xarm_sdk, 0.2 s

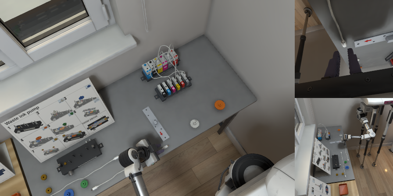R 523 168 56, 1 -61 -79, 100 0 0, 19. Base. Camera 309 246 1245, 37 -12 -92, -49 -87 -8
arm.set_servo_cartesian([523.3, 167.8, 55.8, 179.7, 37.8, 90.1])
arm.set_gripper_position(145)
base.move(0.0, 0.0, 0.0)

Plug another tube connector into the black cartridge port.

arm.set_servo_cartesian([524.8, 157.5, 35.8, 179.8, 37.9, 90.1])
base.move(-0.1, 0.1, 0.0)
